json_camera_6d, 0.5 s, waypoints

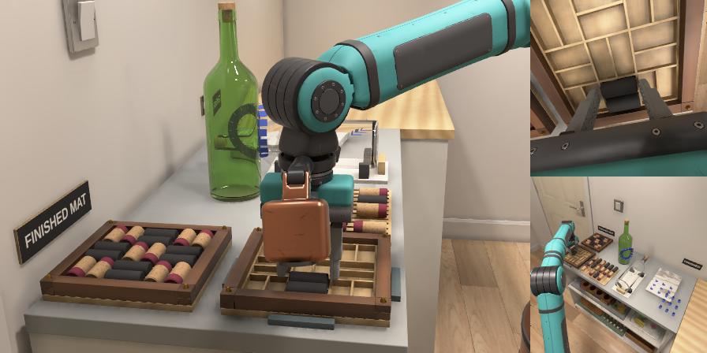R 55 117 791, 3 95 32, 98 3 -19, 57. Camera 405, -3 -95 -32
{"arm": {"position": [0.055, 0.117, 0.791], "rotation": [0.190, -0.315, 0.930, 0.981, 0.030, -0.190], "gripper": 0.057}}

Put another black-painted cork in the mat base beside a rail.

{"arm": {"position": [0.051, 0.069, 0.857], "rotation": [0.190, -0.316, 0.930, 0.981, 0.030, -0.190], "gripper": 0.057}}
